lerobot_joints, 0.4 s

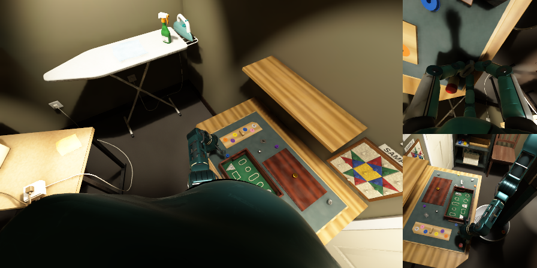R joints -32 22 52 -42 -66 -89, 485 176 36, 4 4 -100, -74 67 -1, 22, tips 0 -20 153, 16 10 151, -16 9 151. Torso joints 838. Base. Camera 92 29 917, 47 22 -86, 43 -90 0
{"j1.pos": -32.1, "j2.pos": 22.3, "j3.pos": 52.1, "j4.pos": -42.3, "j5.pos": -65.7, "j6.pos": -89.2, "grip.pos": 15, "thumb_x.pos": 0.0, "thumb_y.pos": -19.8, "thumb_z.pos": 152.5, "index_x.pos": 16.5, "index_y.pos": 9.5, "index_z.pos": 151.3, "middle_x.pos": -16.0, "middle_y.pos": 9.2, "middle_z.pos": 151.3, "t1.pos": 837.9, "forward.pos": 0.0, "left.pos": 0.0, "turn_left.pos": 0.0}

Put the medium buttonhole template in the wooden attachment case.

{"j1.pos": -32.1, "j2.pos": 22.0, "j3.pos": 53.5, "j4.pos": -42.0, "j5.pos": -66.5, "j6.pos": -90.0, "grip.pos": 4, "thumb_x.pos": 0.0, "thumb_y.pos": -13.9, "thumb_z.pos": 150.3, "index_x.pos": 14.0, "index_y.pos": 7.0, "index_z.pos": 150.1, "middle_x.pos": -15.2, "middle_y.pos": 6.3, "middle_z.pos": 150.8, "t1.pos": 837.9, "forward.pos": 0.0, "left.pos": 0.0, "turn_left.pos": 0.0}
